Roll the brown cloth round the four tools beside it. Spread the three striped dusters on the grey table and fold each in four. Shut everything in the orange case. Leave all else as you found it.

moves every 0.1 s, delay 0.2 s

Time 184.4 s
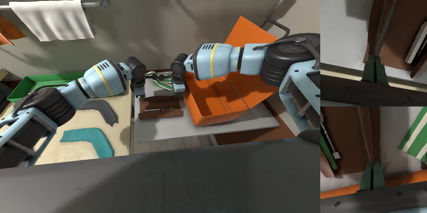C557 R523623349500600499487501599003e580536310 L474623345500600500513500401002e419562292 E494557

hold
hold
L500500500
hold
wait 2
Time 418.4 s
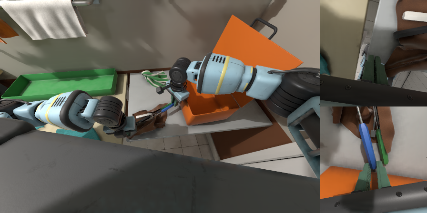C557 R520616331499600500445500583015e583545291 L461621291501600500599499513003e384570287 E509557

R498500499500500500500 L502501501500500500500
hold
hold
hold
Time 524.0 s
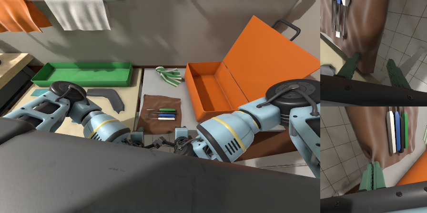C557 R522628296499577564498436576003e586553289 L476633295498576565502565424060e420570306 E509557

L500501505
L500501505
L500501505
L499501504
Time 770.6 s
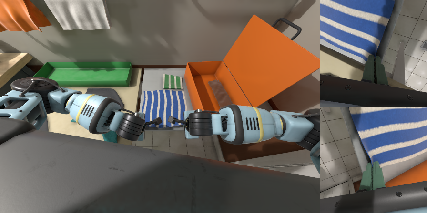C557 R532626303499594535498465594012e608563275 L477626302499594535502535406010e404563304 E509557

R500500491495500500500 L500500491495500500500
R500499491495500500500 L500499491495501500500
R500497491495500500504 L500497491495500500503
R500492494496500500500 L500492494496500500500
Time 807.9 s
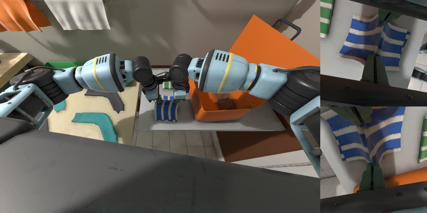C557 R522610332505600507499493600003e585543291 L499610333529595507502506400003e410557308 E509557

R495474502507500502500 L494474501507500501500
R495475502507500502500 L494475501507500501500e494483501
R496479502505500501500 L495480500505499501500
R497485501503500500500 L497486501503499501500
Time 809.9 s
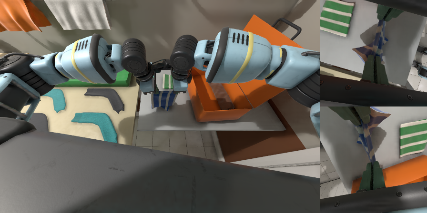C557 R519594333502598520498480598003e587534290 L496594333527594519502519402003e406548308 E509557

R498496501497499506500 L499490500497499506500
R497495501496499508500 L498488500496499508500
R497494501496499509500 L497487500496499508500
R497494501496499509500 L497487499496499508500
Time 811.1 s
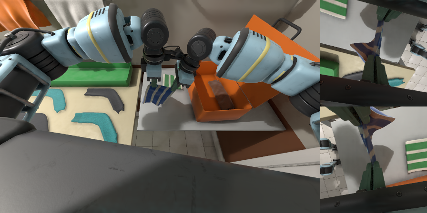C557 R514591334467594504499495600003e595543287 L493583334492600505502505400003e423536314 E509557

R495501500497499509500 L498493500498499510500e515476500
R496502500497500509500 L498495500497499509500e517480500
R496501500498500508500e505506497 L498495501498500507500e513483499
R497501500499500505500 L498496501499500505500e509488499
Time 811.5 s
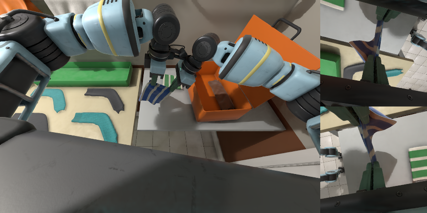C557 R512591334454589500499499600003e597547286 L492580334478598501502501400003e430527314 E509557

R499500500499500502500 L499497500499500503500e505493499
hold
R501501500500500500500
hold
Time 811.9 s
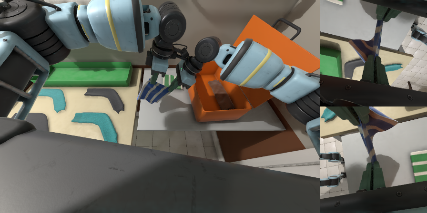C557 R511591334450586499499500600003e598548285 L492579334473596499502500400003e433524314 E509557

hold
hold
hold
hold
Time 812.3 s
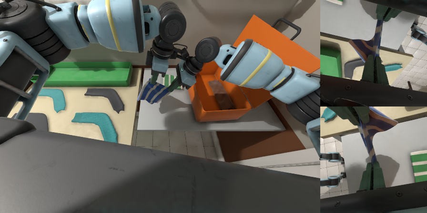C557 R511591334449586500499500600003e598548285 L492579334474596499502500400003e433524314 E509557

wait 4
R501500500500500498500 L500501500500500497500
R502499500500500496500 L500501500500500493500
R502497500500500494500 L500502500500500490500
R502497500500500494500 L500502500500500489500
R503497500500500493500 L500502500500500488500
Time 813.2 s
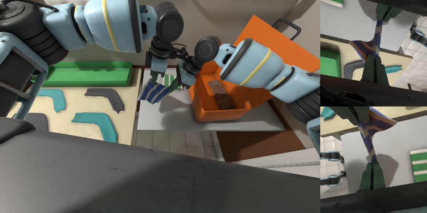C557 R512591334453588500499500600003e597546286 L492580334480598500502500400003e428525314 E509557

R503497499500500493500 L501502500500500488500
R503496499500499493500 L501502500500500488500
R503497499500499493500 L501502500500500488500
R503497500500500493500 L501502500500500487500
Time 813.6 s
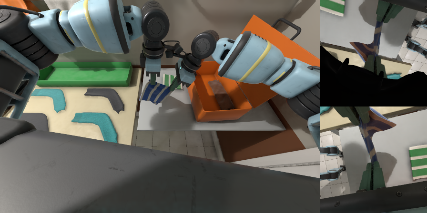C557 R513590334462592500499500600003e594543287 L492581334497600500502500400003e419529313 E509557

R503497500500500493500 L501501500500500487500
R503497500500500493500 L500501501501500488500
R503497500500500494510 L501501500500500489500e481506494
R502498500500500495505 L501501500500500491500
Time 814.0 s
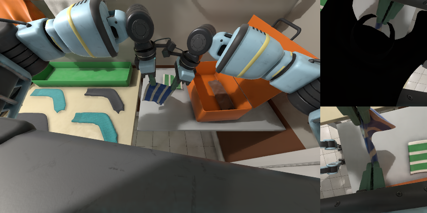C557 R515588334471596500498500600003e592539289 L493581334516599500502500400003e410533311 E509557

R501499500500500497507 L500500500500500494500
L500500500500500497500
R500499499
hold
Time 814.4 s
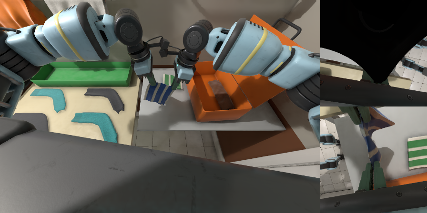C557 R515587334477597500498500600012e590538289 L493582334527596501502500400003e406535309 E509557

R499499500500500500507
hold
R499500500499500500505
R499500500
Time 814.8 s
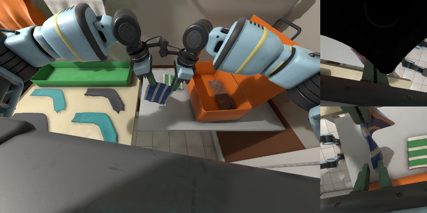C557 R515587333477597500498500600019e590537289 L493582334528596501502500400003e405535309 E509557

hold
hold
hold
hold
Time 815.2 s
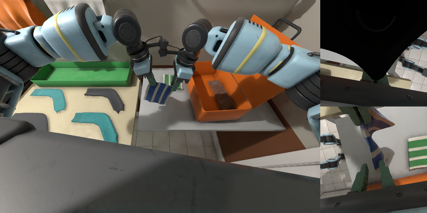C557 R515587333477597499498501600024e589537290 L493582334528596501502500400003e406535309 E509557

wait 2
R498503500501500502500
R497505500501500505500
R496508500500500508500
R496508501500500508494
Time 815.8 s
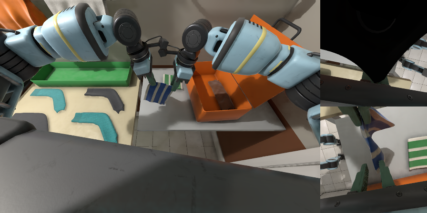C557 R514588333475597500498500600024e590539289 L493581334528596501502500400003e406535309 E509557

R497506501500500506500
R498503500
R499501500500500502500
hold
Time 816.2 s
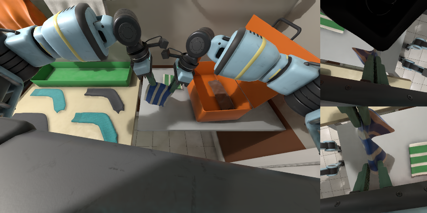C557 R513591334466594500498500600018e593543288 L493582334528596501502500400003e405534309 E509557

hold
R500500500500500500491
R500500500500500500491
hold
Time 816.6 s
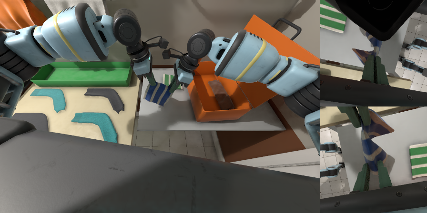C557 R512591334465594500498500600018e593543288 L493582334528596501502500400003e405535309 E509557

R500500499500500500503
R500500500500500499497
R500500500500500499494
R500500500500500500500
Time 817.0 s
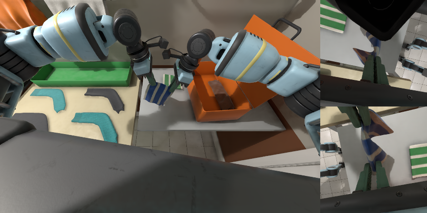C557 R512591333465594500498500600012e593543288 L493582334528596501502500400003e406535309 E509557

R500500500500500500504
hold
R500500500500500500495
hold
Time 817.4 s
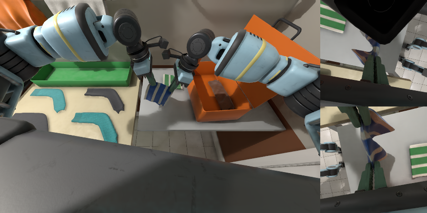C557 R512591334465594500498500600006e593543288 L493582334528596501502500400003e405535309 E509557

hold
hold
hold
hold
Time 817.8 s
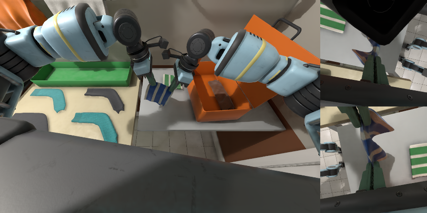C557 R512591334465594500498500600003e593543288 L493582334528596501502500400003e406535309 E509557

hold
hold
hold
hold
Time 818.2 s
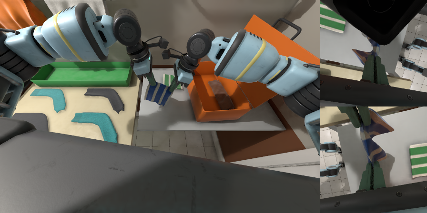C557 R513591334465594500498500600003e593543288 L493582334528596501502500400003e406535309 E509557

hold
hold
R500499500500500498500
R501497500500500496500
R501495500500500494500 L500500500500500499500
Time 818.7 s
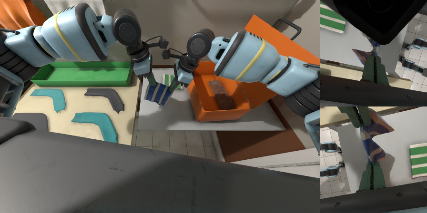C557 R513591334466594500498500600003e592543288 L493582334528596501502500400003e405535309 E509557

R501494500500500492500
R502494500500501491500
R502493500500500491500e489484504 L500500499500500499500
R502493500500500491500
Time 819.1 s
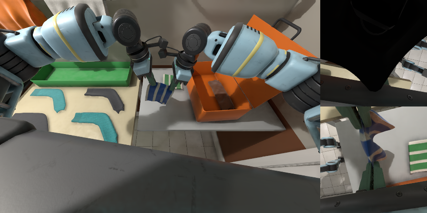C557 R513588334476597500498500600003e589539290 L493582334529596501502500400003e405535309 E509557

R502493500500500491500
R502494499500500491500 L500501500500500499500
R502493500500500491500
R501495500500500493500
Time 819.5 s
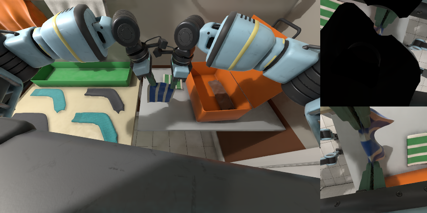C557 R514586334490599500498500600003e584533291 L493582334530595501502500400003e405535309 E509557

R501496500500500495500
R501498499500500497500
hold
R500500500
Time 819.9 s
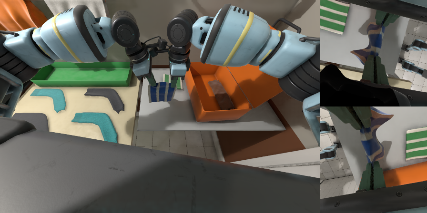C557 R515584334498600500498500600003e580531292 L493582334530595501502500400003e404535309 E509557

hold
hold
hold
hold
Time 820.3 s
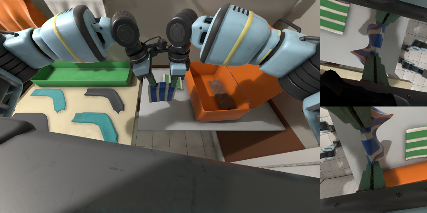C557 R515584334498600500498500600003e580530292 L493582334530595501502500400003e404535309 E509557

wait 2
R498501507503500501500 L498501507502499500500
R495502515506500501500 L495502515505499501500
R491504525510499502500 L491505525510499503500
R488506534513499503500 L488506533514499504500
R487506538515499504500 L487506537515499504500
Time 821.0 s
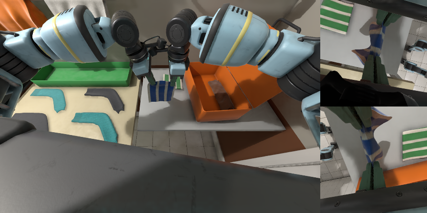C557 R513584338497600506498494600003e578531293 L492583338529596506503505400003e404535309 E509557

R487506538516499504500e489503503 L486505538515499504500
R488505538516499503500 L487505537515499504500
R488504539517499504500 L487505537516499504500e498499499
R489505538517499504500 L488506536516499503500e498500499
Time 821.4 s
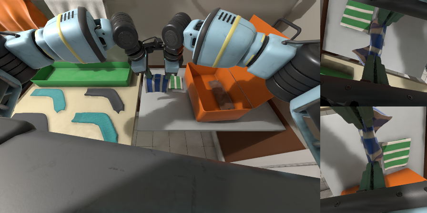C557 R508587354491596527497473596003e573533294 L486585354523594527503527404003e403536308 E509557

R491506537516499504500 L490506535516498503500
R492507535516499503500 L492507534516498504500
R494507535516499503500 L494507533516498504500
R495508534516498503500 L494508532516497503500
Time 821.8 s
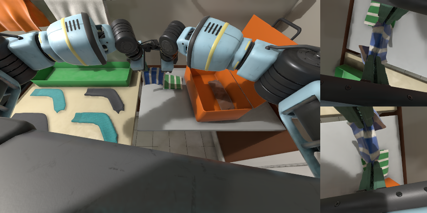C557 R503589370485587548498452587003e569537294 L481588369518586548503548413003e404537308 E509557

R496508533516498503500 L495508531516497503500
R496507532516498503500 L495508531515497503500
R497507533516498503500 L495508531515498503500
R498508532515498503500 L496508530515498503500e510510503
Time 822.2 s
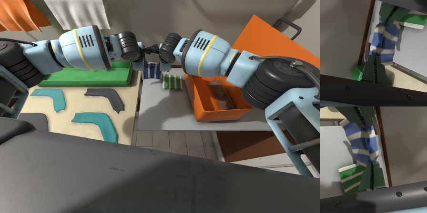C557 R500592384480573565498433574003e564544294 L479591383512573567502567426003e407541309 E509557

R499509530514499502500 L497510529514498502500e512511503
R500510528513499501500 L498509526512498501500
R500510524511499501500 L498510522510499501500
R501511515507500500500 L498511515507499501500
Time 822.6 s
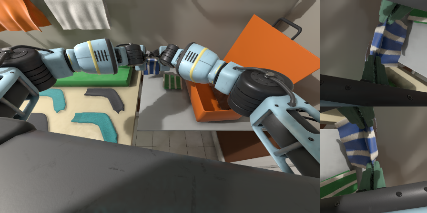C557 R499596397475557578499419559003e555551293 L477594396508558581501581441003e411546311 E509557

R502510508 L499511508504499500500
R502510502 L499510501500499500500
R502510497498501500500 L499511497497499500500
R501511492494501500500 L499511492494500499500
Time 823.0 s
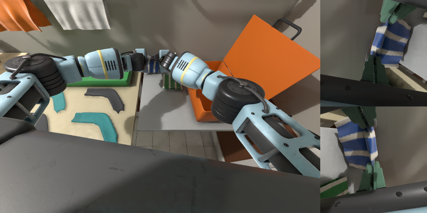C557 R498600403474550583499414551003e548555291 L477599402507551586501586448003e414550311 E509557

R501512487490501499500 L500511487490501499500
R501512482487501499500 L500511483487501499500
R502513480485502498500 L500513481485501498500
R501516478484502498500e501494502 L500516479484502498500
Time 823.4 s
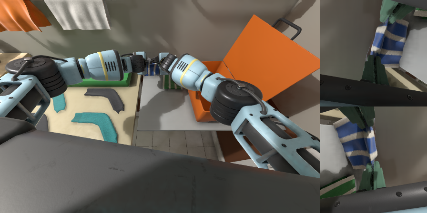C557 R498605399476558578499420560003e551555292 L477603398508560579502580439003e413550310 E509557

R500517477484502498500 L500517479484502498500
R500517477484501498500 L500517479485502498500e497496500
R500517477484501498500 L500517478485502498500
R500516478486501498500 L500516479486501498500
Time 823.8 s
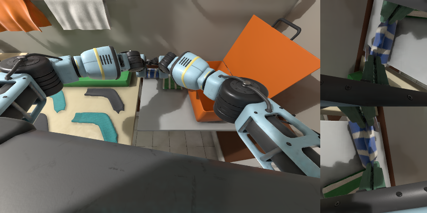C557 R499611390480575563499436576003e551554292 L478610389512576564502564423003e411549310 E509557

R500516479488501497500 L501516479488501498500
R501516480490501497500 L501516480489501498500
R501515480490501498500 L501516481490501498500
R501513482491501499500 L500514483491501498500
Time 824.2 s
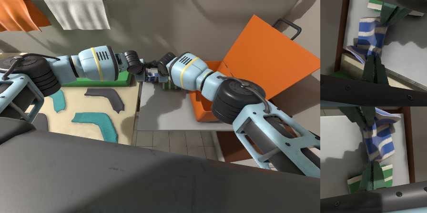C557 R499618381484586548498452587003e550555292 L478617380516586548502548412003e409550309 E509557

R500511484492501499500 L500512485492501498500
R500508487494501498500 L500510489494501499500
R500506490496500499500 L500509492496500499500
R500505493497500499500 L501506495497500499500
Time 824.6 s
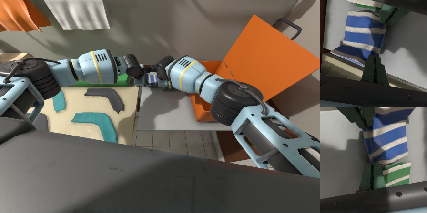C557 R499624373486592537498463593003e550557291 L478623373519591536502537407003e408552309 E509557

R501504496 L500504497498500500500
R500502498498500500500 L500502498
R500502499
hold
